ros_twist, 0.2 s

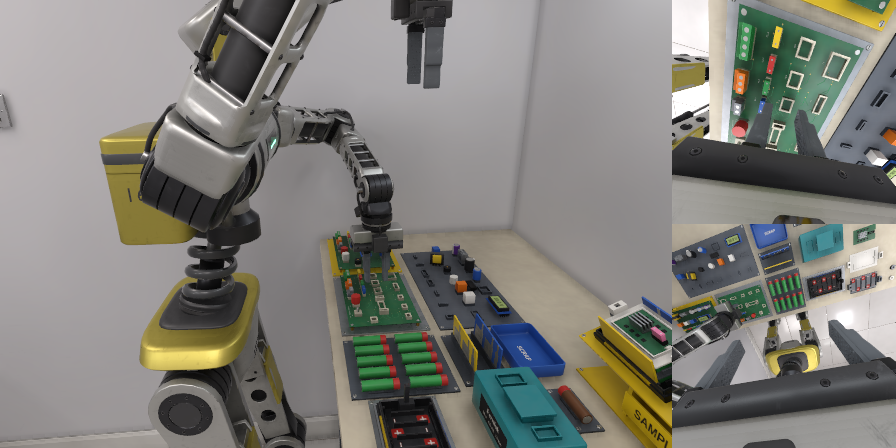R 339 -37 497, 0 0 -100, 0 -100 0, 110. L 303 200 56, 0 0 -100, 99 10 0, 30. Base. Camera 197 -693 523, 2 94 -35, 100 -3 -3

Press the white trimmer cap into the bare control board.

right_twist: {linear: {x: 0.000, y: 0.000, z: 0.000}, angular: {x: 0.00, y: 0.00, z: 0.00}}
right_gripper: {position: 0.110}
left_twist: {linear: {x: 0.218, y: 0.061, z: 0.020}, angular: {x: 0.01, y: 0.00, z: 0.38}}
left_gripper: {position: 0.035}
cmd_vel: {linear: {x: 0.000, y: 0.000}, angular: {z: 0.00}}
